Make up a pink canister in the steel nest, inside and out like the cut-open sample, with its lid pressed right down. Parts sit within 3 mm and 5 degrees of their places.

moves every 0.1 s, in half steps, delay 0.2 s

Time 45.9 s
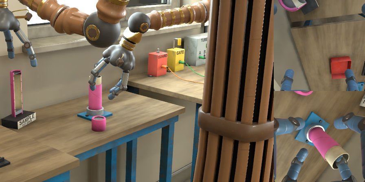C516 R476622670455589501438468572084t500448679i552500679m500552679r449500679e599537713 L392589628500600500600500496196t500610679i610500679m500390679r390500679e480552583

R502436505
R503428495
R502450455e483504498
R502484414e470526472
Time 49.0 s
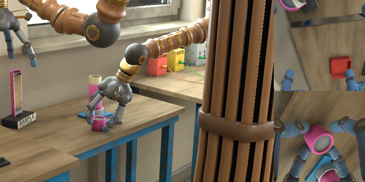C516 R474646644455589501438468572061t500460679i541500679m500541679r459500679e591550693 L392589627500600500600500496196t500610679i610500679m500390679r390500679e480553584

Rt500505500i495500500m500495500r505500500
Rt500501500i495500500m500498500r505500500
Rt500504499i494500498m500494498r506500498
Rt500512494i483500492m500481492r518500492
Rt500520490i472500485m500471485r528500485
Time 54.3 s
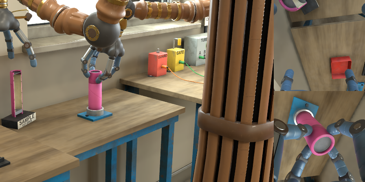C516 R467611681463592511458473587048t500467678i534500677m500535678r466501678e592542706 L392589628500600500600500496196t500610679i610500679m500390679r390500679e480553584

hold
R501504498
R501508498
R503508499
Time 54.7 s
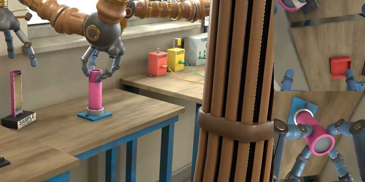C516 R467611681463592511458473587048t500467678i534500677m500535678r466501678e592542707 L392589627500600500600500496196t500610679i610500679m500390679r390500679e480553583

R503506499
R503504499
hold
hold
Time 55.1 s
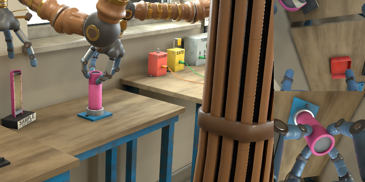C516 R467613681463592511458473587048t500467678i534500677m500535677r466502678e592542706 L392589627500600500600500496196t500610679i610500679m500390679r390500679e480553583

Rt500515493i478500490m500477490r523499489
R501500498t500505498i492500497m500492497r508500497
Rt500499500i501500500m500501500r499500500
R503500499t500499500i501500500m500501500r499500500
R503498499t500498500i501500500m500501500r499500500
R501496498t500498500i501500500m500501500r498500500
R501492498t500494500i505500500m500505500r494499500
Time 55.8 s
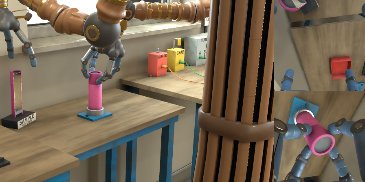C516 R467613681463592511458472587052t500465678i536500678m500537678r464502678e592542706 L392589627500600500600500496196t500610679i610500679m500390679r390500679e480553583

R503486499t500488500i513500500m500513500r487499500
R506476501t500483500i517500500m500517500r483499500
R512464500t500482501i519500501m500519501r482499501
R523444495m500512501e511488517
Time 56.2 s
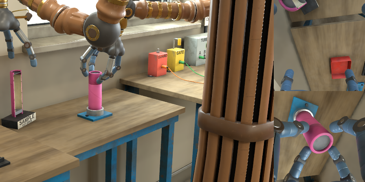C516 R468610681463592511458472587069t500456678i544500678m500545678r456501678e592542706 L392589627500600500600500496196t500610679i610500679m500390679r390500679e480553583

R538432489501500503500m500506500e524484522
R554432484502500505500r497500500
R565438481502500508500t500499500
R570450477502498508500
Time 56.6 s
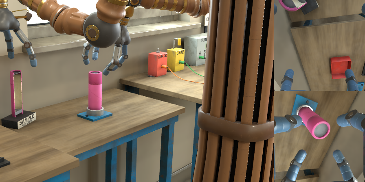C516 R474598679461591512459471586098t500441679i559500679m500559679r442500679e596540710 L392589627500600500600500496196t500610679i610500679m500390679r390500679e480552583

R568460476502498508500
R556470481503500506500
R540480485503500504500
R521492491
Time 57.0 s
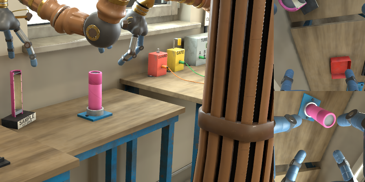C516 R486588675455588513460467585099t500441679i559500679m500559679r441500679e611537712 L392589627500600500600500496196t500610679i610500679m500390679r390500679e480552583

hold
hold
hold
hold
